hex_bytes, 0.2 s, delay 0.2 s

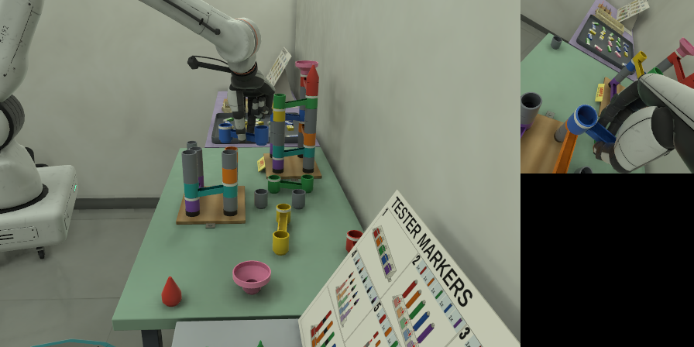R -43 352 1132, 1 100 0, 19 0 98, 17, tips 21 47 176, 34 85 178, 9 85 178, -14 61 79, -31 59 72. Base. Camera 556, 0 38 92, 100 0 0

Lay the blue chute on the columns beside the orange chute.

99089C8387FB80F70AFB9800800800800800800800800800800800800800800800800800800
